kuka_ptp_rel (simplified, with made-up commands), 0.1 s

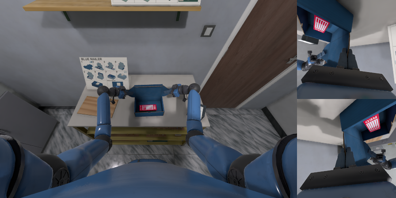R joints 10 22 81 51 -84 -69, 644 -139 960, 38 72 -58, -88 47 0, 6. L joints 9 18 87 49 -82 -64, 633 137 960, 43 -68 -59, 85 53 0, 6. Torso joints 713. Base. Head 0 55. Camera 102 0 1628, 57 0 -82, 0 -100 0

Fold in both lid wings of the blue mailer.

R: PTP_REL {A1 -0.75, A2 -2.07, A3 3.05, A4 -1.86, A5 2.61, A6 4.09}
R: GRIP(0.1)
L: PTP_REL {A1 -0.99, A2 -2.08, A3 2.91, A4 -2.38, A5 2.86, A6 4.12}
L: GRIP(1.0)
